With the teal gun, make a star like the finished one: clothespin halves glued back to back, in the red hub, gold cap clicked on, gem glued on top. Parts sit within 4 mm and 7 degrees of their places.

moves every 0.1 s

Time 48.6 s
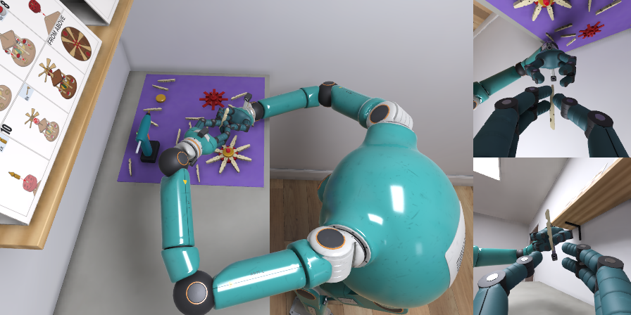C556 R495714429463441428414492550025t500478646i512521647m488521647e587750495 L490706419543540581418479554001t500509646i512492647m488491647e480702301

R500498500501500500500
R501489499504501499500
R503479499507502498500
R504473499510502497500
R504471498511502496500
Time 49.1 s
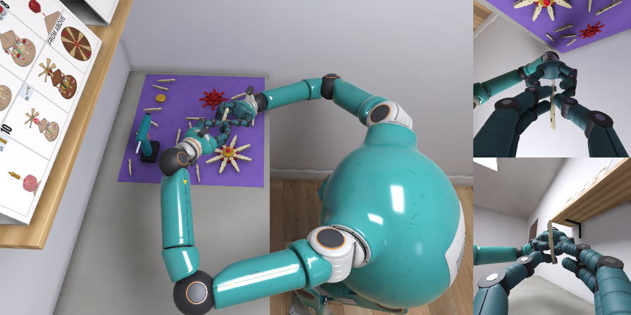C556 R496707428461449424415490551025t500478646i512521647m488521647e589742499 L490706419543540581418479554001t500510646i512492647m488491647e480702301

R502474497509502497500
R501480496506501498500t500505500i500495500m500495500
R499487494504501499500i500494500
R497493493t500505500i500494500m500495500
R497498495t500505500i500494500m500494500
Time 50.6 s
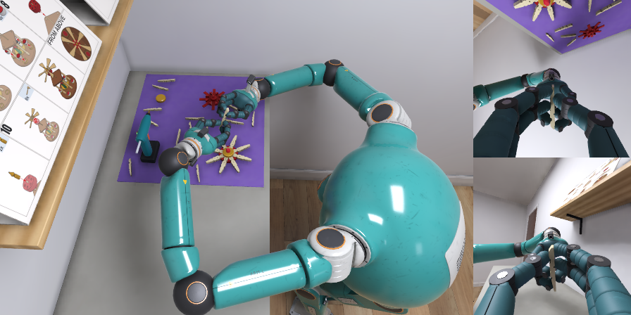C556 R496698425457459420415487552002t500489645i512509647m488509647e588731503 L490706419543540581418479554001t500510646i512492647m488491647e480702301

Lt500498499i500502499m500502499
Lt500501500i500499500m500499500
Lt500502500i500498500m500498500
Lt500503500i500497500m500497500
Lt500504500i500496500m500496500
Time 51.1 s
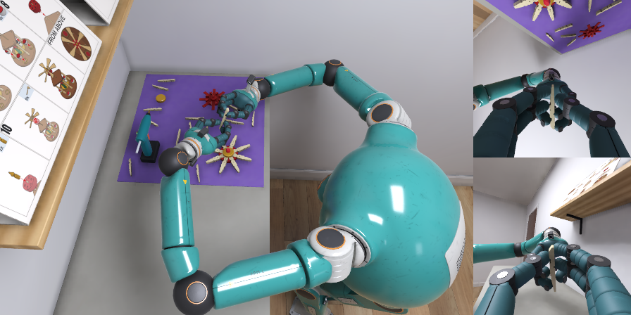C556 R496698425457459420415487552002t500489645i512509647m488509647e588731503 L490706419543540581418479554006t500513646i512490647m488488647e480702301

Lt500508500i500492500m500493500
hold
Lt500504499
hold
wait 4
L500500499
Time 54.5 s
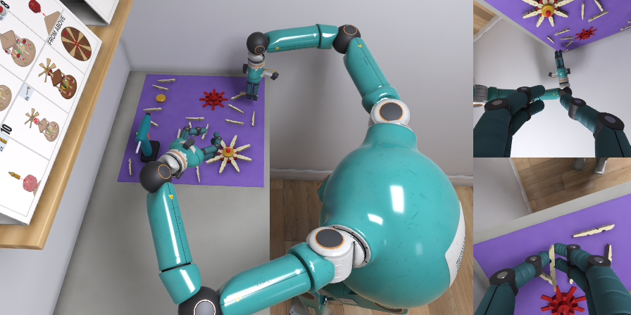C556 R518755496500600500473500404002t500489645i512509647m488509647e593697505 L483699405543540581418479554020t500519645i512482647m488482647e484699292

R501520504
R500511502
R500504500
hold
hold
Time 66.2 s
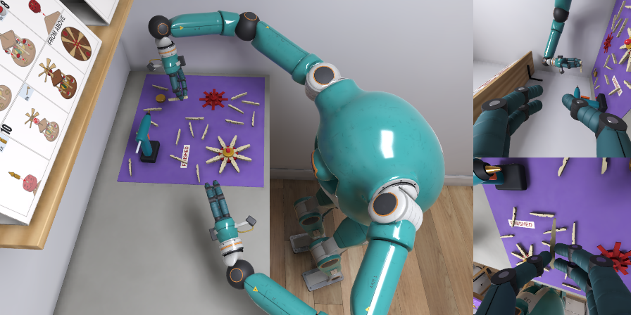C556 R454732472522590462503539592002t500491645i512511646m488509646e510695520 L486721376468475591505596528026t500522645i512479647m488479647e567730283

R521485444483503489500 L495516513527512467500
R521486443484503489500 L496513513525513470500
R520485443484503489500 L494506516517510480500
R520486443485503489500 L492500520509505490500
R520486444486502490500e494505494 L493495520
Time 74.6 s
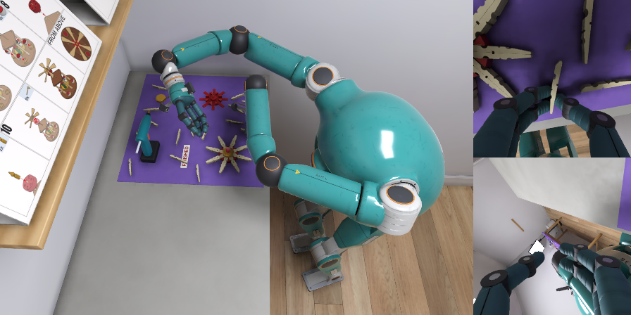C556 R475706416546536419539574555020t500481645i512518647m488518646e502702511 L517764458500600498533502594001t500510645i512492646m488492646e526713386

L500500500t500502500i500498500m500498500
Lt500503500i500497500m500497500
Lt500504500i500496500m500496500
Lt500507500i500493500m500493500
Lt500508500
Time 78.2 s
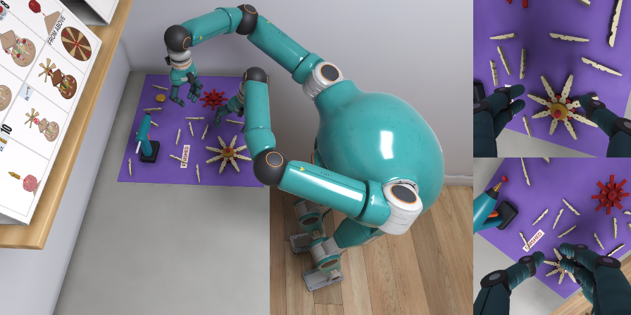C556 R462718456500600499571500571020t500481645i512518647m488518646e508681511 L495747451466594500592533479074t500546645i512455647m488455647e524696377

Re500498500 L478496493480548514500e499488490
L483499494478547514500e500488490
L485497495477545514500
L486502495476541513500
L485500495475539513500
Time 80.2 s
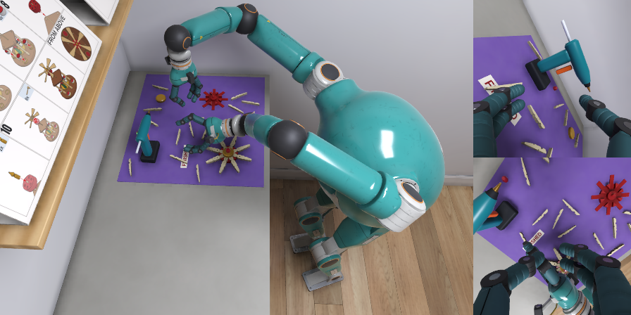C556 R462718456500600499571501571020t500481645i512518647m488518646e508681511 L457744439406535507473418551074t500546645i512455647m488455647e532675383

L481502493456513516500e495516504
L481500494457511516500e496515505
L483502494459508514500e495517503
L485501495464506513500e495516501
L489502496473504510500e494516499
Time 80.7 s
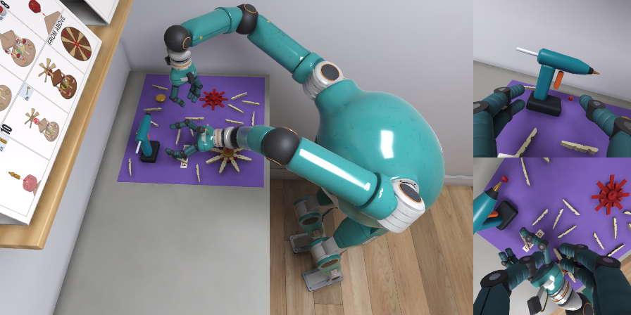C556 R462718456500600499571500571020t500481645i512518647m488518646e508681511 L447745435401513508506483598074t500546645i512455647m488455647e529684385

L492499498483502507500e498508501
L497500499491501503500e500503503
R500500500
L500501500
hold
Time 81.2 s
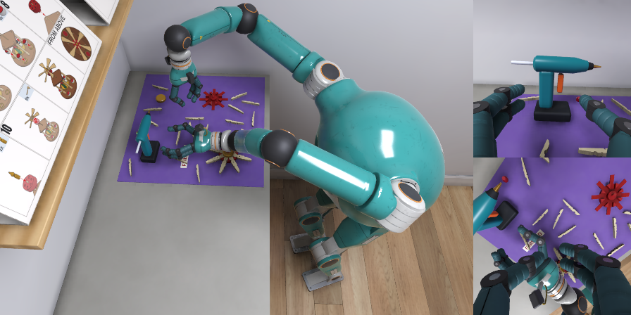C556 R462718456500600499571501571020t500481645i512518647m488518646e508681511 L445745435401509508508501600074t500546645i512455647m488455647e529686385

L498501500
L489503500501501500500
L479505500501502500500
Re500501500 L473506500501502500500e491521490
L473506501501502500500e492523489
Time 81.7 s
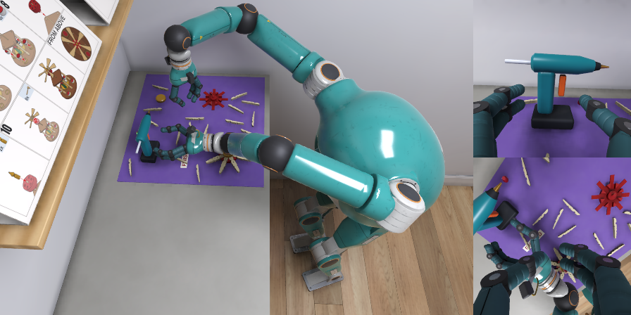C556 R462718456500600499571501571020t500481645i512518647m488518646e508681511 L437747435401509510510499599074t500546645i512455647m488455647e526692383

L476505500e495520495
L480502502500501500500
L484503503
L486499502
L492501501
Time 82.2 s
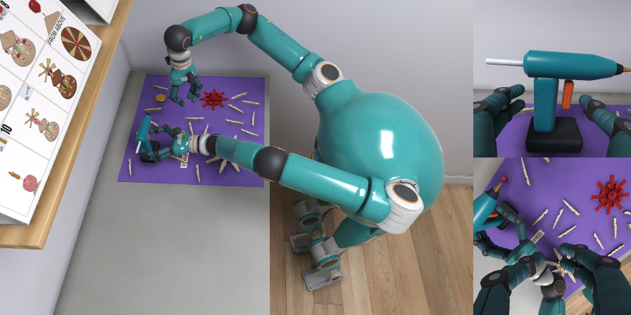C556 R462718456500600499571501571020t500481645i512518647m488518646e508681511 L426749436401509512512499599074t500546645i512455647m488455647e525701383

L497500500
hold
Lt500495500i500504500m500504500
Li500505500m500505500
Lt500495500i500505500
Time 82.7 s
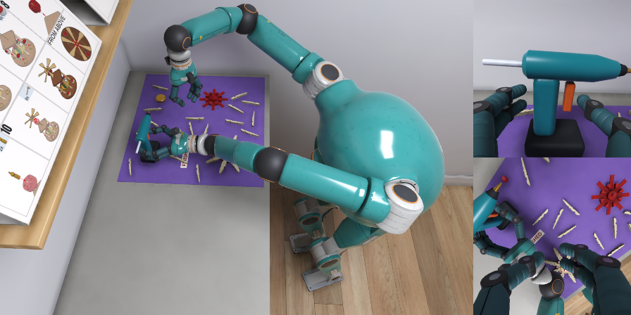C556 R462718456500600499571501571020t500481645i512518647m488518646e508681511 L426749436401509512512499599067t500542645i512458647m488458647e525701383

Lt500495500i500505500m500505500
Lt500495500i500505500m500505500
Lt500495500i500505500m500505500
Lt500495500i500505500m500505500
Lt500495500i500505500m500505500
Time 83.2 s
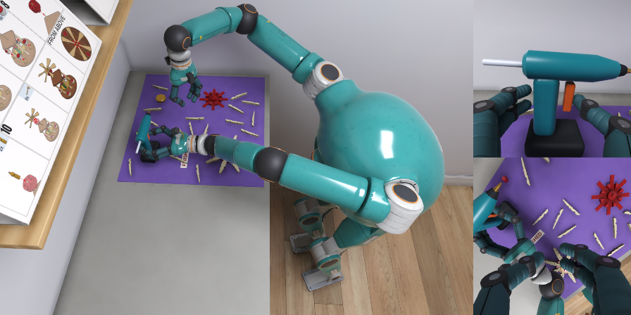C556 R462718456500600499571500571020t500481645i512518647m488518646e508681511 L426749436401509512512499599054t500536645i512465647m488464647e525701383

Lt500495500i500505500m500505500
Lt500501500i500505500m500505500
Lt500501500i500505500m500505500
Lt500498500i500501500m500501500
Lt500493499i500501499m500501499
hold
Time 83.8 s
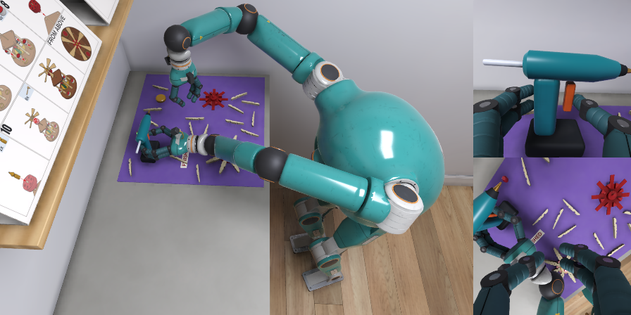C556 R462718456500600499571500571020t500481645i512518647m488518646e508681511 L426749436401509512512499599050t500536646i512469647m488469647e525701383

Li500502499m500502499
Li500503500m500503500
Lt500496500
hold
hold
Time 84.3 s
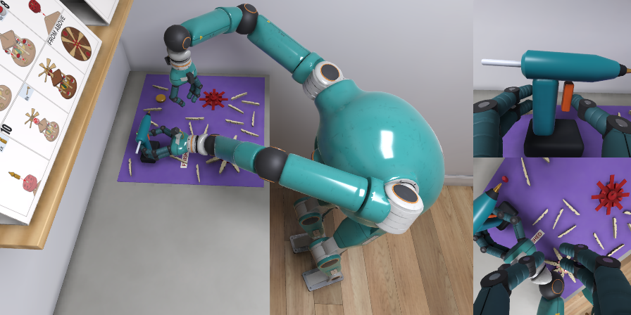C556 R462718456500600499571500571020t500481645i512518647m488518646e508681511 L426749436401509512512499599048t500533646i512468647m488468647e525701383

L500492500
L500483500
L500474500
L501472500
L500475500
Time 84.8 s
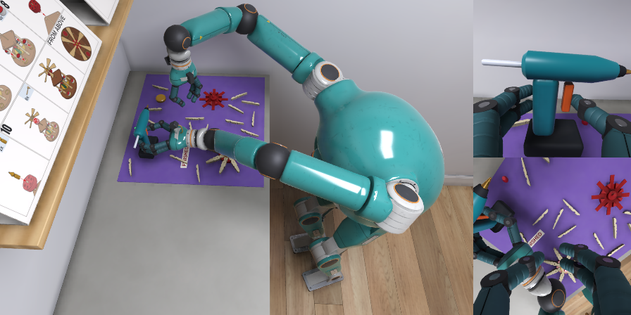C556 R462718456500600499571500571020t500481645i512518647m488518646e508681511 L426739436401509512512499599048t500533646i512468647m488467647e526694382

L500484501
L500492500
hold
hold
hold
hold
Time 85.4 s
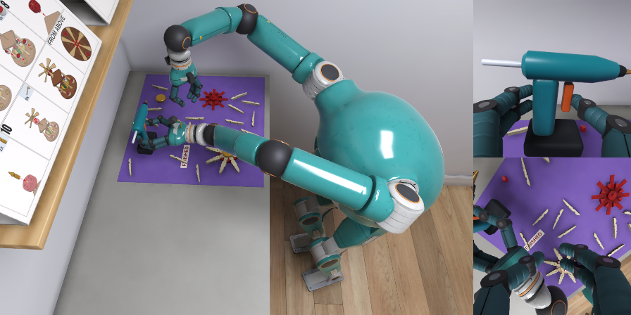C556 R462718456500600499571500571020t500481645i512518647m488518646e508681511 L426735436401509512512499599048t500533646i512468647m488467647e526691381

L498499496
L496497490500501500500
L494496483500502500500
L493495476500503500500
L493495470499503500500
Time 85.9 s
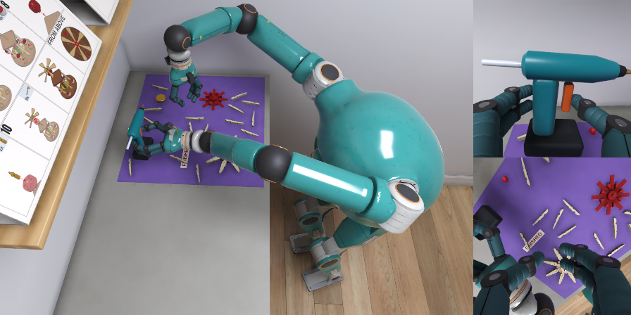C556 R462718456500600499571501571020t500481645i512518647m488518646e508681511 L423734427402509515515499599048t500533646i512468647m488468647e525688375

L493494464499504501500
L495495459500505501500e495491459
L498498454500506500500e496493451
L502499452500507500500e500492449
L507501450500508500500e505491446
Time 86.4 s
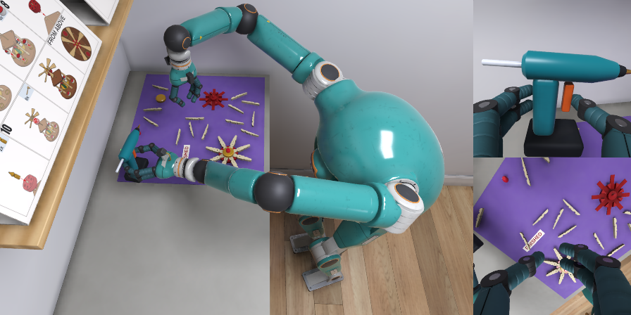C556 R462718456500600499571500571020t500481645i512518647m488518646e508681511 L423733404404509525525500597048t500533646i512468647m488468647e524683352

L514504451500508500500e508493447
L519505451499508500500e512495445
L525507455499509500500e515498446
L529505459500509501500e518499450
L532508464500509501500e521500453
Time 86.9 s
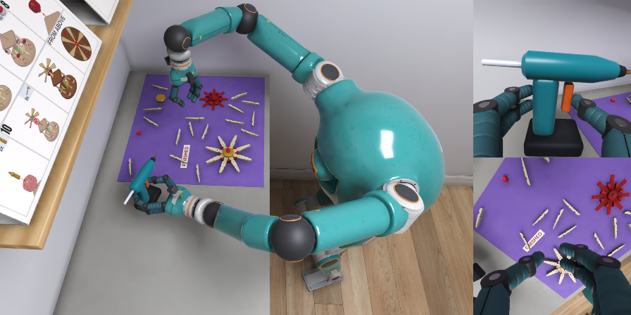C556 R462718456500600499571500571020t500481645i512518647m488518646e508681511 L436736380409509540540500592048t500533646i512468647m488468647e531681324

L533507470499509500500e521501459
L533503475500508501500e522499464
L531504479500507500500
L528504484500506500500
L522501489500504501500
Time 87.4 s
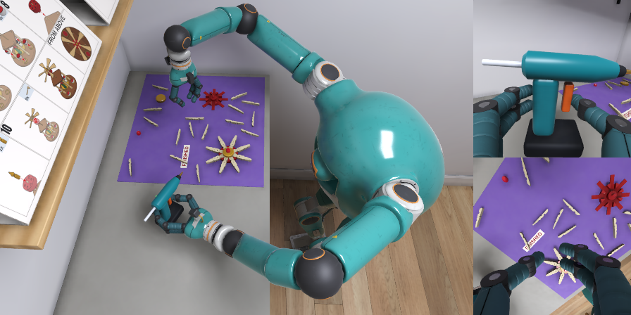C556 R462718456500600499571500571020t500481645i512518647m488518646e508681511 L453738369415508551552500586048t500533646i512468647m488468647e542681305

L516501493500503500500
L509500497
hold
hold
hold
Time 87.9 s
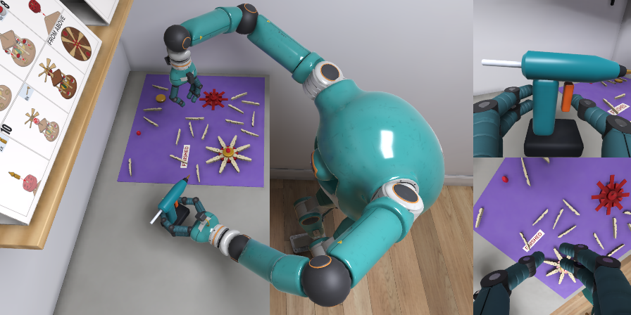C556 R462718456500600499571500571020t500481645i512518647m488518646e508681511 L457739368416509553553500585048t500533646i512468647m488468647e545681302

L500502501
L501505501499501500500e499507498
L501504501e500506497
L501501500500500500500
hold
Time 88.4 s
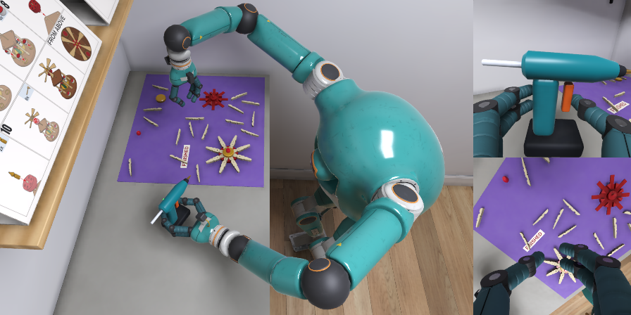C556 R462718456500600499571501571020t500481645i512518647m488518646e508681511 L457740368416509554554501584048t500533646i512468647m488468647e545682301

hold
B500500501
B499498509
B498494525
L500499500 B496490542
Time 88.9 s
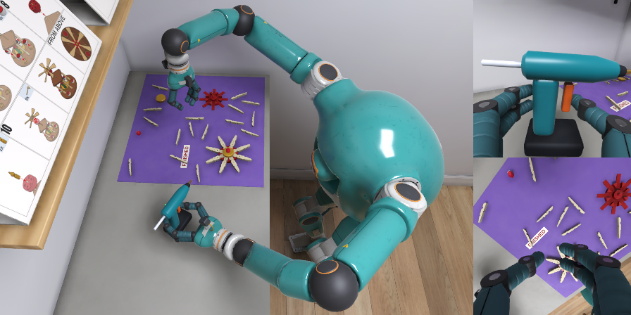C556 R461718452500600499568500573020t500481645i512518647m488518646e505681509 L459740365414509551551500586048t500533646i512468647m488468647e549683300

B495487555
B494485563
B494484566
B494485564
B495487555
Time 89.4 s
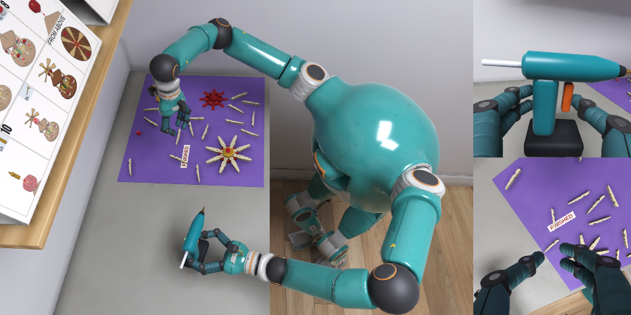C556 R457718424500600499548500588020t500481645i512518647m488518646e487681492 L476740339404509528528501596048t500533646i512468647m488468647e578683299

B496490541
B498494524
hold
hold
hold
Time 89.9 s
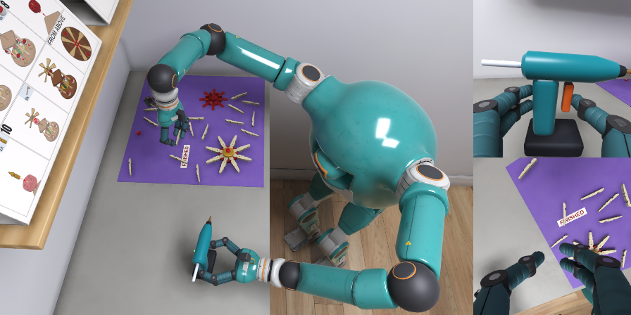C556 R457718417500600499543500590020t500481645i512518647m488518646e482681485 L481740334403509522522501597048t500533646i512468647m488468647e587683300

hold
hold
R496503512500510500500t500501500i500499500m500499500
R492508524500521500500
R487512539500534499500
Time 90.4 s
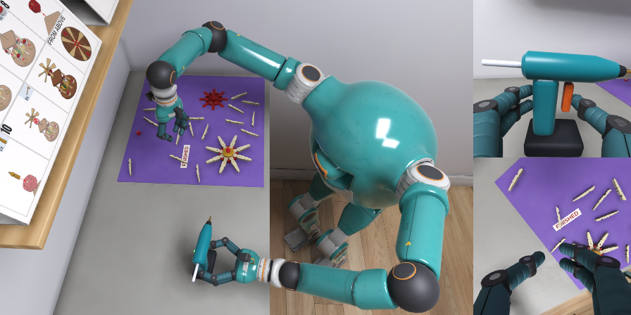C556 R454720424500600499561500579018t500482645i512517647m488517646e483682489 L481740334403509522522501597048t500533646i512468647m488468647e587683300

R483516550500544499500
R482517554500549500500
R483517553500550500500
R483516552500550499500
R483517550500550499500
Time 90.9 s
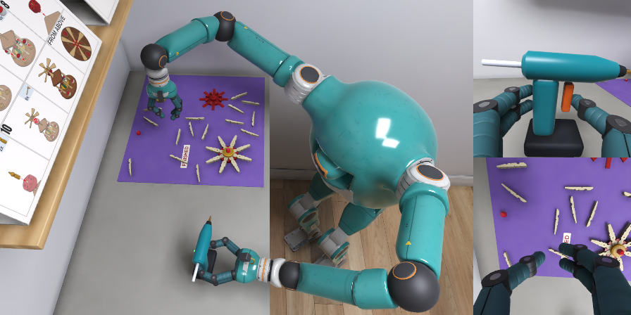C556 R444729452501600499600499500018t500482645i512517647m488517646e490685508 L481740334403509522522501597048t500533646i512468647m488468647e587683300

R484516548500550500500
R485515546500550500500
R486515545500550500500
R486515543500549500500
R486515542500549500500
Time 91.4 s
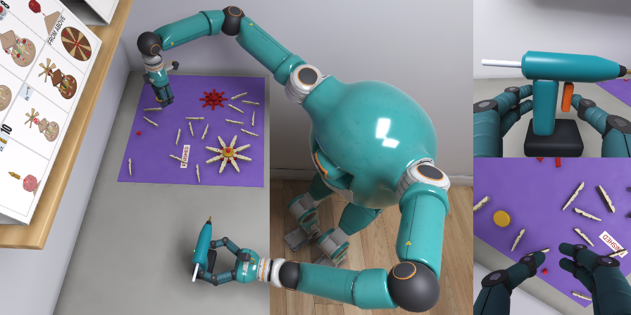C556 R437737474501600499566499425018t500482645i512517647m488517646e497687517 L481740334403509522522501597048t500533646i512468647m488468647e587683300

R486516542500546500500
R485518546500538500500
R483520552500530500500
R482522554501528500500
R482522553501530500500
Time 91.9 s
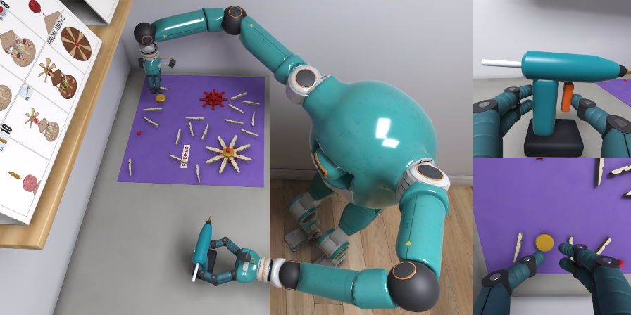C556 R426748503501600499497499400018t500482645i512517647m488517646e499689520 L481740334403509522522501597048t500533646i512468647m488468647e587683300

R484522548500531500500
R487520541500529501500
R490515531501523501500
R494510520501515501500e493502494
R497505509500508500500
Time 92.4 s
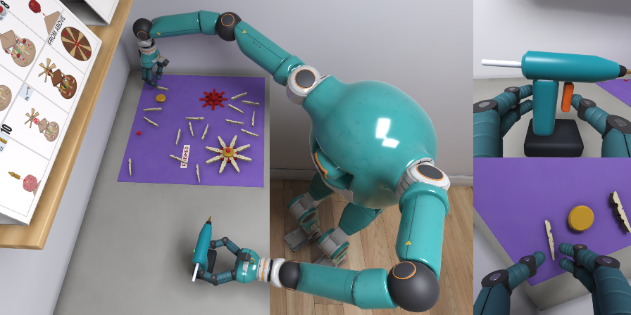C556 R420757520500600499456499410018t500482645i512517647m488517646e495692517 L481740334403509522522501597048t500533646i512468647m488468647e587683300

hold
hold
hold
R499507500501500500500
R498513499
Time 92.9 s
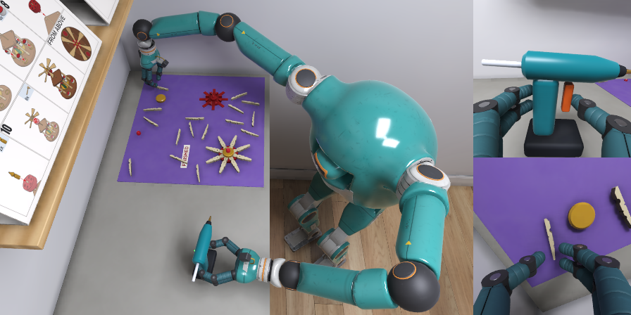C556 R420759520500600500455500411018t500482645i512517647m488517646e494692516 L481740334403509522522501597048t500533646i512468647m488468647e587683300

R498515499501499500500
R498513500t500504500i500496500m500496500
R500511500t500505500i500495500
R500508500t500505500i500495500m500496500
R500505500t500505500i500495500m500495500
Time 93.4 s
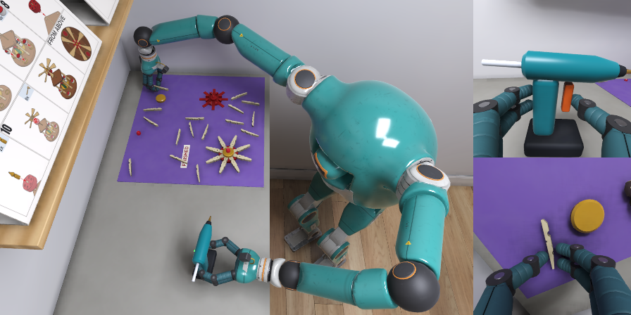C556 R419765520500600500456500410009t500486646i512513647m488513646e493694515 L481740334403509522522501597048t500533646i512468647m488468647e587683300

Rt500505500i500495500
Rt500505500i500495500m500495500
Rt500505500i500494500m500495500
Rt500500499i500494500m500495500
Rt500504498i500496498m500498499
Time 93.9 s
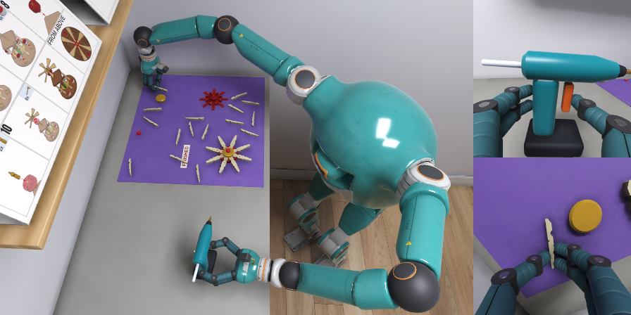C556 R419764519500600500456500410003t500489646i512510648m488508647e493694515 L482740333403509522522501597048t500533646i512468647m488468647e587683300

Rt500507497i500495497m500497498
R501503502501500500500t500509496i500494496m500497497
R501502502m500496498
Rt500507497i500492498m500495498
R501499501m500494498
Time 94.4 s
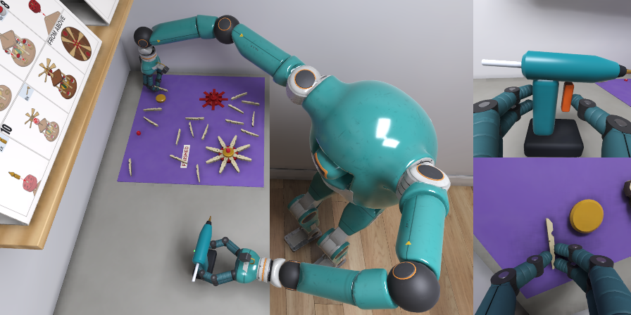C556 R419765519500600500456500410001t500492645i512511646m488509646e493694515 L481740334403509522522501597048t500533646i512468647m488468647e587683300

R501489501i500493498
R502478498500498500500
R507472487500491500500
R514474473500482500500
R520477460500473500500
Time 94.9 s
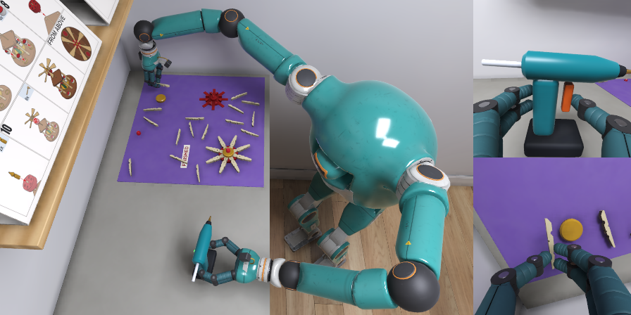C556 R424753512499600500473500404001t500491645i512510647m488509646e497690519 L481740334403509522522501597048t500533646i512468647m488468647e587683300

R524481451500467500500
R526484447500468500500
R526486446500471500500
R527487446500474500500
R527488446500475499500
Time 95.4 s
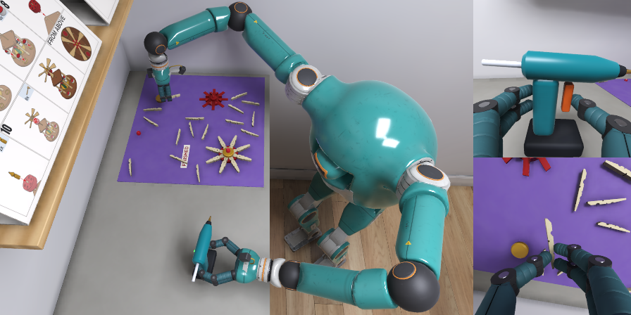C556 R438745484498600501528501404001t500491645i512510647m488509646e503687523 L481740334403509522522501597048t500533646i512468647m488468647e587683300

R526489447500471499500
R525490448500465500500
R525491448500458500500
R526491448500454499500
R527491447501454499500e483497480
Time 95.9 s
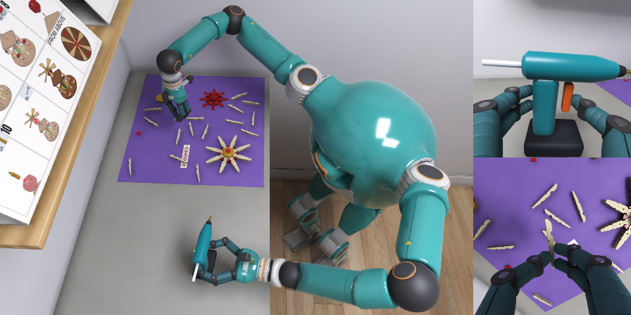C556 R453739456498600500585501448001t500491645i512510647m488509646e498687518 L481740334403509522522501597048t500533646i512468647m488468647e587683300

R527491445501455500500
R527490444500457501500
R527492446501459500500
R527492446501461500500
R527492444500462500500e480493459
